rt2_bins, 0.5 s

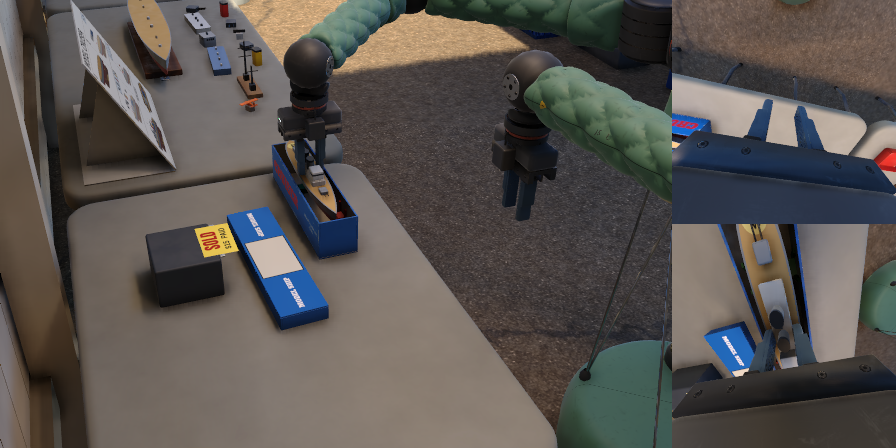R 724 -459 101, 0 -1 -100, -98 20 0, 25. L 580 -52 182, 0 0 -100, 20 98 0, 32. Camera 1358 709 836, -43 -72 -55, -86 51 0

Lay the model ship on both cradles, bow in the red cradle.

0 128 128 96 128 128 128 207 128 128 128 128 128 128 181
